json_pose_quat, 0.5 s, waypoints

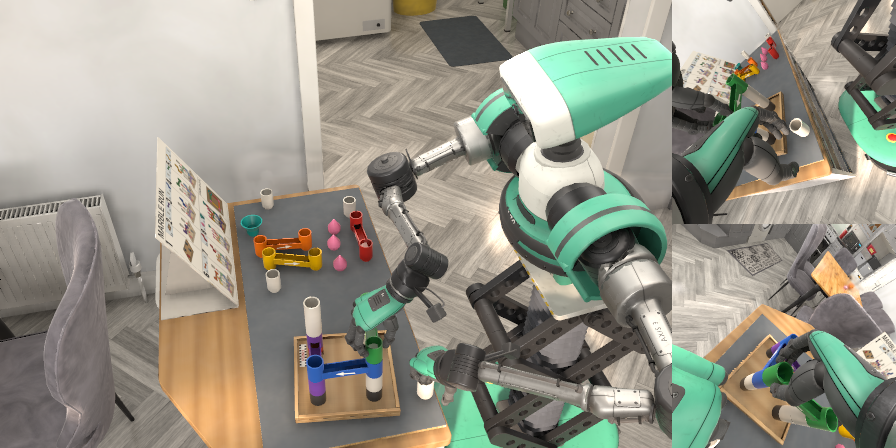R 455 136 905, 1 -4 -100, 100 9 1, 30, tips 15 21 125, 24 65 126, 7 67 126, -10 43 56, -22 42 51. L 344 219 849, 0 0 -100, -17 98 0, 46, tips 15 -16 124, 24 -77 125, 6 -78 125, -10 -41 66, -22 -39 59. Base. Camera 647 967 1942, -12 -76 -64, -98 19 -4
{"right": {"position": [0.455, 0.136, 0.905], "rotation": [0.017, 0.673, 0.739, -0.012], "gripper": 0.030, "thumb": [0.015, 0.021, 0.125], "index": [0.024, 0.065, 0.126], "middle": [0.007, 0.067, 0.126], "ring": [-0.010, 0.043, 0.056], "little": [-0.022, 0.042, 0.051]}, "left": {"position": [0.344, 0.219, 0.849], "rotation": [0.002, -0.087, 0.996, 0.000], "gripper": 0.046, "thumb": [0.015, -0.016, 0.124], "index": [0.024, -0.077, 0.125], "middle": [0.006, -0.078, 0.125], "ring": [-0.010, -0.041, 0.066], "little": [-0.022, -0.039, 0.059]}, "base": [0.000, 0.000, 0.000]}

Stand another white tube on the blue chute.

{"right": {"position": [0.456, 0.132, 0.930], "rotation": [0.017, 0.673, 0.739, -0.013], "gripper": 0.046, "thumb": [0.015, 0.017, 0.125], "index": [0.024, 0.077, 0.126], "middle": [0.006, 0.077, 0.126], "ring": [-0.010, 0.041, 0.064], "little": [-0.021, 0.040, 0.057]}, "left": {"middle": [0.006, -0.077, 0.125], "little": [-0.021, -0.039, 0.059]}}
